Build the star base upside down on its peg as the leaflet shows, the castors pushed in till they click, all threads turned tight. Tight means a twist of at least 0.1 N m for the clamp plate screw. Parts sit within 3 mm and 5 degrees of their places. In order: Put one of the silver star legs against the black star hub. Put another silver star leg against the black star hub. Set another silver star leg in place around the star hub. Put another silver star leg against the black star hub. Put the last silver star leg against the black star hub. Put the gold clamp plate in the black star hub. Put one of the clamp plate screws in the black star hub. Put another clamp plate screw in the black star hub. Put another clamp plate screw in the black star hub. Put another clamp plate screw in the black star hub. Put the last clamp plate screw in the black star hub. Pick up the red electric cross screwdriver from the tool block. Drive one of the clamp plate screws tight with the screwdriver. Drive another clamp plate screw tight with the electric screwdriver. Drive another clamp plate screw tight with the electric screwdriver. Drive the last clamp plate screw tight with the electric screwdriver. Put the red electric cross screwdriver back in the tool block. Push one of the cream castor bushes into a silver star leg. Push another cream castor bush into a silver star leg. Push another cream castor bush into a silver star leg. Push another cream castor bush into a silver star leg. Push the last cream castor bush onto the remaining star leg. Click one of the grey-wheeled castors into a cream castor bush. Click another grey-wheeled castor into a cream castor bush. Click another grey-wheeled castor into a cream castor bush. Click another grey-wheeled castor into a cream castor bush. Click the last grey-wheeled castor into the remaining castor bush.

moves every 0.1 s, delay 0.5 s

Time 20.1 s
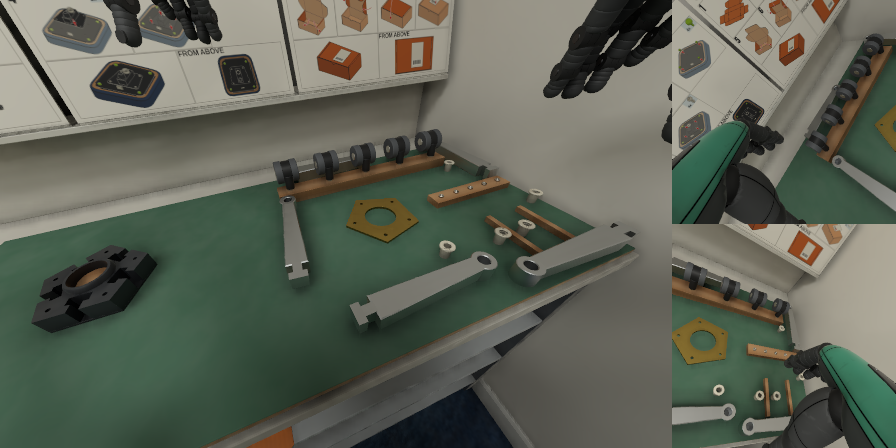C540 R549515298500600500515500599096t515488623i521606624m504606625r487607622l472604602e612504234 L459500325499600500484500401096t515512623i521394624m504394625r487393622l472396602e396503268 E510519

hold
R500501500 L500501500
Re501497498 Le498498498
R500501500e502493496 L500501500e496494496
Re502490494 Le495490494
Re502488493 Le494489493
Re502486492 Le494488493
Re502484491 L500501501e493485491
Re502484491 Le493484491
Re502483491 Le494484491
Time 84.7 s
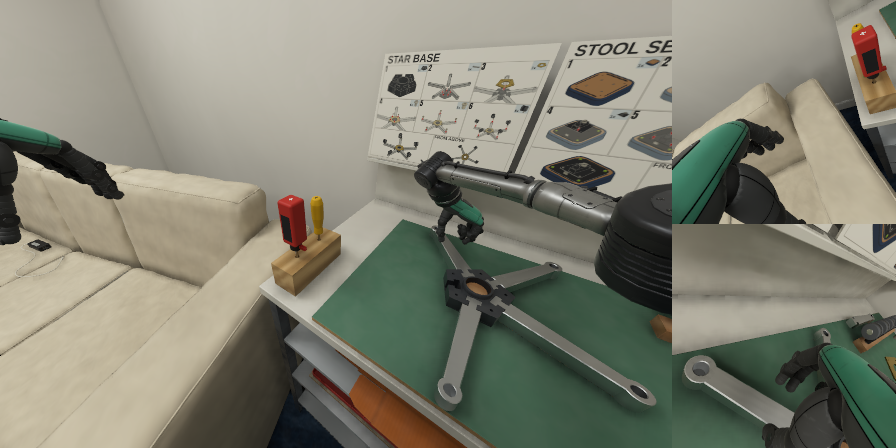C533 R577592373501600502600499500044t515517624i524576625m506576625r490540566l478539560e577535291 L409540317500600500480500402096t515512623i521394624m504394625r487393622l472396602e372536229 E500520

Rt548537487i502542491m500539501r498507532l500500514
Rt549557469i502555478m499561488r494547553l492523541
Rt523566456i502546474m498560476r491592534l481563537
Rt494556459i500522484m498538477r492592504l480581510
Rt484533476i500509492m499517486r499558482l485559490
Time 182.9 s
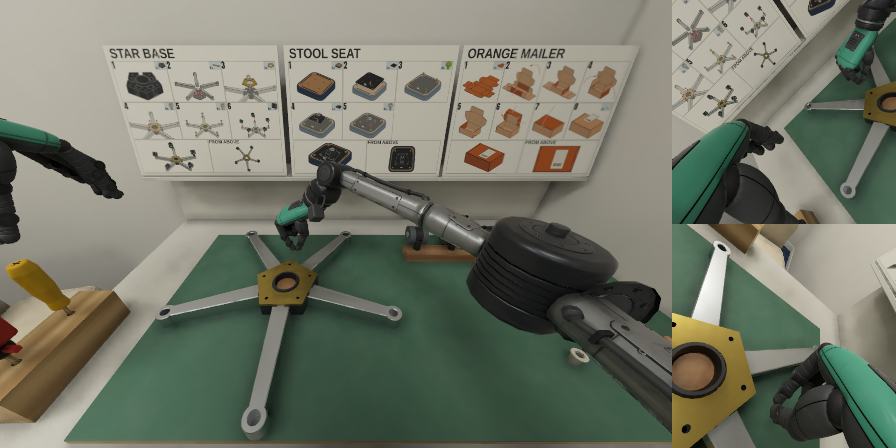C533 R473591363501599510402499518000t515539624i517553626m507544566r490541559l479541553e551546294 L409540317500600500480500402096t515512623i521394624m504394625r487393622l472396602e372536229 E500520

R522500498510512491500t500505499i501494498m500501499
R522501498509512491500
R521503498509512490500
R521504499510512490500t500506498i501493498
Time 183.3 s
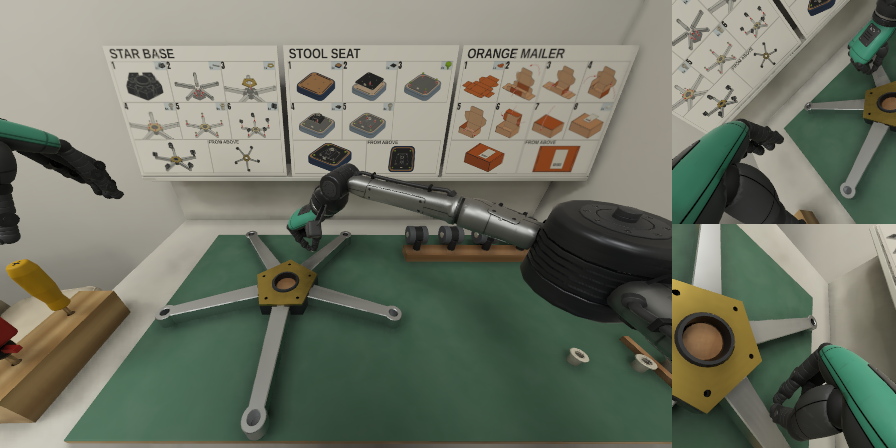C533 R483592363516596522407508536000t516541623i517551625m507544565r490542558l478541553e564541294 L409540317501600500480500402096t515512623i521394624m504394625r487393622l472396602e372536229 E500520

R521506498510512491500
R522508498509512491500t500503499i501495499
R522510499509512491500m500499502r500500501l500500501e495497501
R522510499510512490500r500500502l501500502
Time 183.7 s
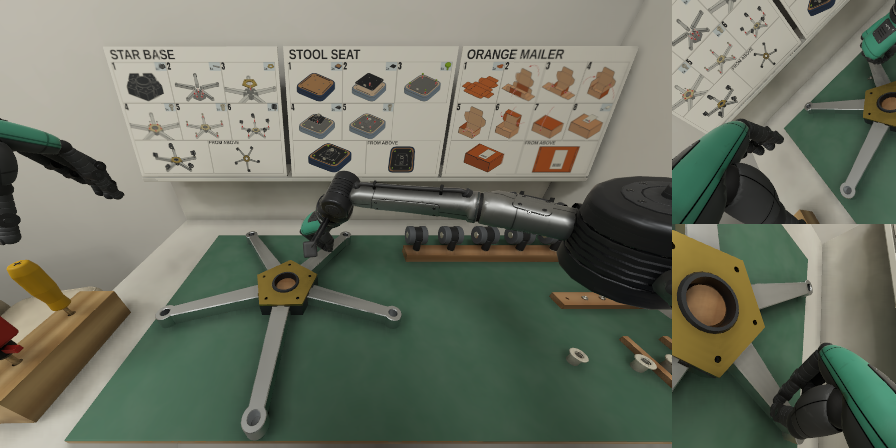C533 R494592363534589531417513554000t516540624i517551625m507545565r490542558l478541552e570534293 L409540317500600500480500402096t515512623i521394624m504394625r487393622l472396602e372536229 E500520

R521509499510511491500t500505499m500499503
R519509499508511492500i500497499r500499502l501499502
R514510499506508494500i500498499m500500502
R508510499504504496500t500504499i500499500m500500502r500499502l500499502
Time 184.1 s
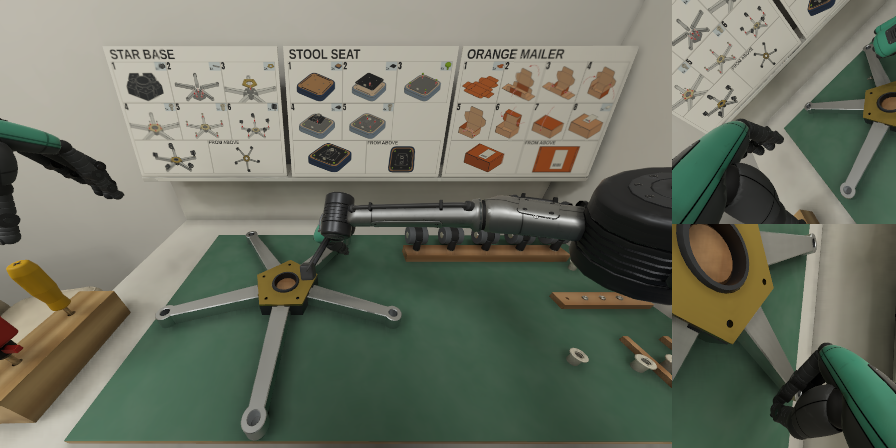C533 R504595362551578536430514570000t515540624i517550625m507545564r490542558l478541552e571532292 L409540317500600500480500402096t515512623i521394624m504394625r487393622l472396602e372536229 E500520

R503510499502502498500m500500503r500500502
R501509499500501499500t500503499i500501500m500500503r500500503l500500502
R500508500t500506498i501497499r500500502
R500507500m499500500r500500499l501500500
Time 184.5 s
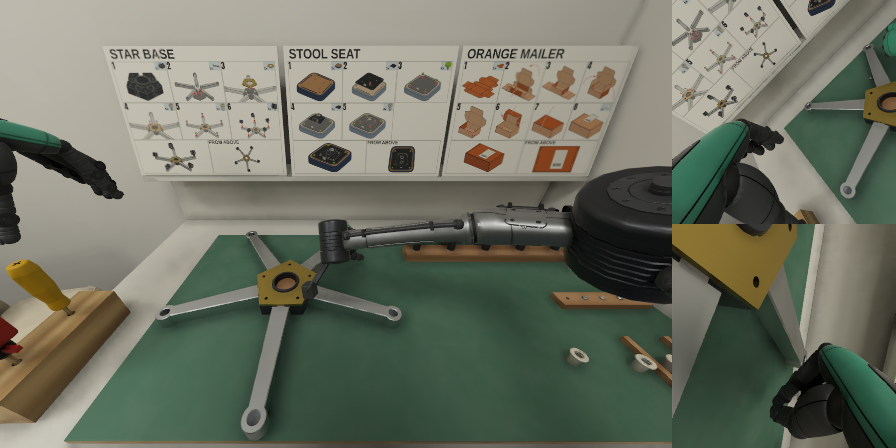C533 R513599362566566536444512582000t515539625i517550625m507544567r490541560l479540554e569532293 L409540317500600500480500402096t515512623i521394624m504394625r487393622l472396602e372536229 E500520

R499506499t500503499i500499500r500500499
R499504498m499500500r500499500l501500500
Rt500504499m500500501r500500501l500500501
R499502499t500505498i501498499m501500500r500501500l500500501
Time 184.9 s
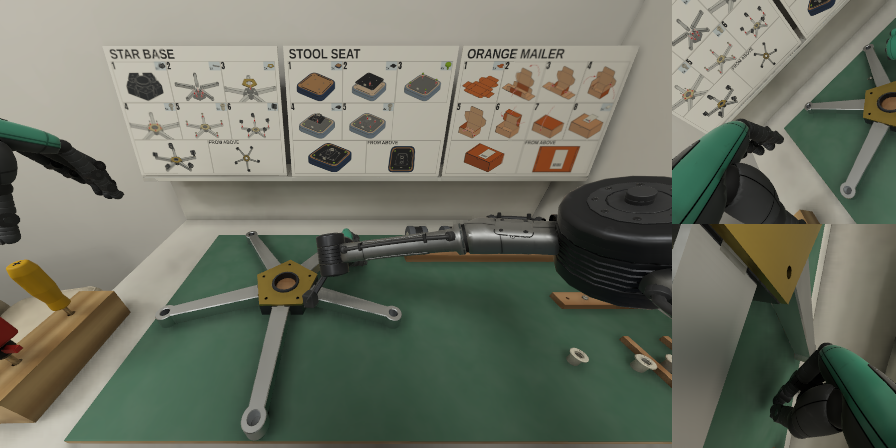C533 R515603362568564535446511584000t515539625i517551625m507544571r490541563l478540557e567535293 L409540317500600500480500402096t515512623i521394624m504394625r487393622l472396602e372536229 E500520

R499502499i501497499m501500499r500501499l500500499
Rm500500498r500500498
Rt501504499i501499500
Rt500500499i500504500m499500500r500499500
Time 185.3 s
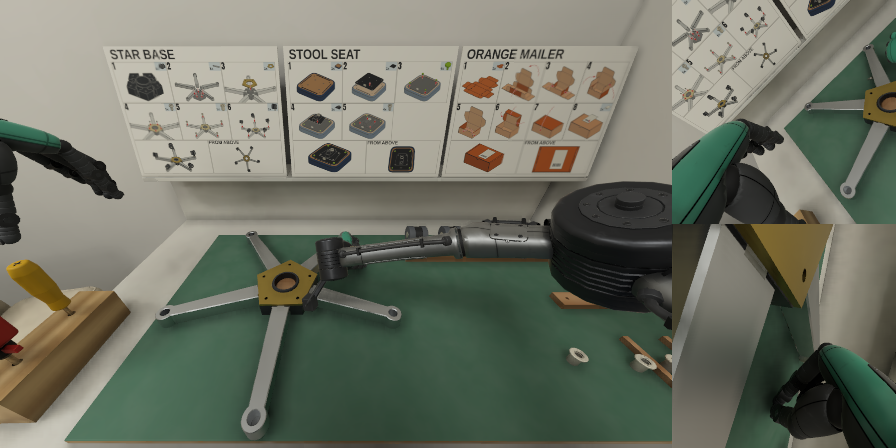C533 R514604362569563536446511584000t515539625i517551625m506544571r490540563l479540557e567536294 L409540317500600500480500402096t515512623i521394624m504394625r487393622l472396602e372536229 E500520

Rt500493500i499511501m500500503r500500502l500500502
Rt500488500i498516501m500500505r500501503l500499503
Ri498517500r500501503
Rt500494500i498516500r500500502l500500502
Ri498514500
Ri498512501r500499501
